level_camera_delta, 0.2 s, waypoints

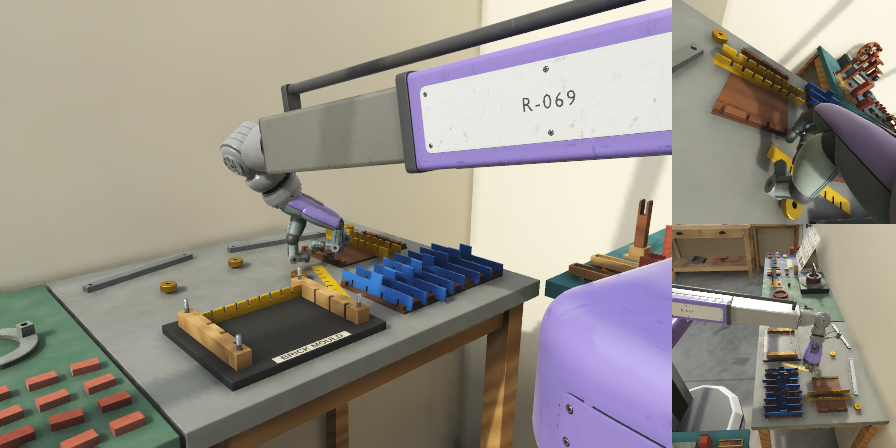R -33 328 919, 0 100 0, 95 0 31, 12, tips 17 26 104, 17 69 105, 7 36 87, -8 31 78, -18 32 70. Base. Camera 337, 0 27 96, 100 1 0

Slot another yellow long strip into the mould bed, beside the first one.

R500512500500500500500t500501500i500500500m500500500r500500500l500500501 B500500500
